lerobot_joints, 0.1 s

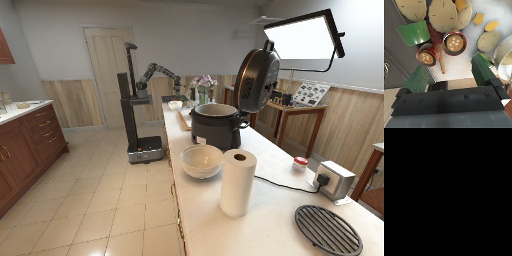R joints 33 36 82 0 61 -31, 503 -287 135, 0 0 -100, -4 -100 0, 94. Torso joints 568. Base. Camera 204 -2320 545, 21 89 -40, 97 -24 -1
{"j1.pos": 33.0, "j2.pos": 36.4, "j3.pos": 82.3, "j4.pos": 0.3, "j5.pos": 61.2, "j6.pos": -31.0, "grip.pos": 100, "t1.pos": 568.4, "forward.pos": 0.0, "left.pos": 0.0, "turn_left.pos": 0.0}

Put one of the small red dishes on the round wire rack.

{"j1.pos": 33.2, "j2.pos": 37.8, "j3.pos": 81.2, "j4.pos": 0.3, "j5.pos": 60.9, "j6.pos": -33.2, "grip.pos": 89, "t1.pos": 568.3, "forward.pos": 0.0, "left.pos": 0.0, "turn_left.pos": 0.0}
